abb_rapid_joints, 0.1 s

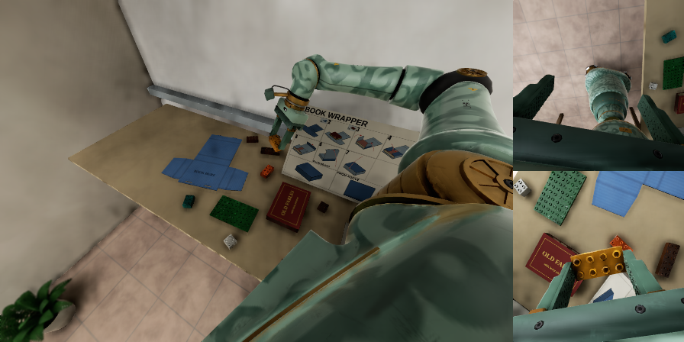R joints 103 85 -98 105 -101 88 -76, 433 -412 227, 12 32 -94, 93 -37 0, 62. L joints 140 38 -112 94 162 -116 89, 469 203 439, 0 -1 -100, 0 -100 1, 110. Torso joints 320. Base. Head -41 49. Camera 132 -52 593, 50 -44 -75, -66 -75 0
T_ROB_R: MoveAbsJ [102.5,84.6,-98.0,104.8,-100.7,87.8,-76.1], vmax, fine, tool0;
T_ROB_R: g_MoveTo 62.3;
T_ROB_L: MoveAbsJ [140.3,37.8,-111.6,93.8,161.5,-115.5,89.4], vmax, fine, tool0;
T_ROB_L: g_MoveTo 110.0;
Set_torso [319.7];
Set_base [0.0,0.0,0.0];
Set_head [-41.3,48.6];

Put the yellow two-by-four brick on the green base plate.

T_ROB_R: MoveAbsJ [102.5,84.8,-98.0,105.0,-100.7,87.7,-76.1], vmax, fine, tool0;
T_ROB_R: g_MoveTo 52.5;
T_ROB_L: MoveAbsJ [140.5,37.8,-111.6,94.0,161.6,-115.5,89.5], vmax, fine, tool0;
Set_base [17.3,4.6,2.2];
